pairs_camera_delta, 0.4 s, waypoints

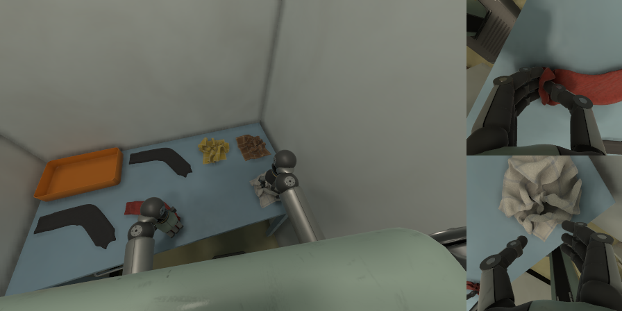R 176 151 777, -1 57 82, 90 37 -24, 57, tips 0 -38 145, 23 37 147, 0 37 147, -23 37 147. L -273 319 765, 0 59 81, -77 -51 38, 3, tips 0 7 141, 23 -10 144, 0 -14 145, -23 -12 144. Base. Head -9 54. Camera 1625, 0 -58 -81

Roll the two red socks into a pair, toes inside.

R: position x=+0 y=+0 z=+0 grip=+1 index index_x=+0 index_y=+0 index_z=+0 middle middle_x=+0 middle_y=+0 middle_z=+0 ring ring_x=+0 ring_y=+0 ring_z=+0 | L: position x=-3 y=-1 z=+3 grip=-3 thumb thumb_x=+0 thumb_y=-3 thumb_z=-1 index index_x=+0 index_y=+1 index_z=+0 middle middle_x=+0 middle_y=+5 middle_z=-1 ring ring_x=+0 ring_y=+2 ring_z=+0 | base forward=+0 left=+0 turn_left=+0.0
